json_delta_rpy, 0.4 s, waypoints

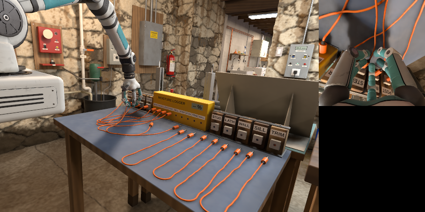R 683 295 815, 15 0 -99, 36 93 6, 26, tips 0 -21 146, 20 -7 147, 12 17 147, -13 18 147, -21 -7 146. Base. Camera 4 -519 1074, 72 65 -24, 68 -74 6

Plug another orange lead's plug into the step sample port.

{"arm": {"position": {"x": -0.3, "y": -0.1, "z": -12.9}, "rotation": {"roll": -0.2, "pitch": -0.4, "yaw": 0.4}, "grip": 0.07, "thumb": {"thumb_x": 0.0, "thumb_y": 7.1, "thumb_z": 0.0}, "index": {"index_x": -7.2, "index_y": 2.6, "index_z": 0.1}, "middle": {"middle_x": -4.5, "middle_y": -5.9, "middle_z": 0.1}, "ring": {"ring_x": 4.3, "ring_y": -6.0, "ring_z": 0.1}, "little": {"little_x": 7.5, "little_y": 2.3, "little_z": -0.2}}, "base": {"forward": 0.1, "left": 0.0, "turn_left": 0.0}}
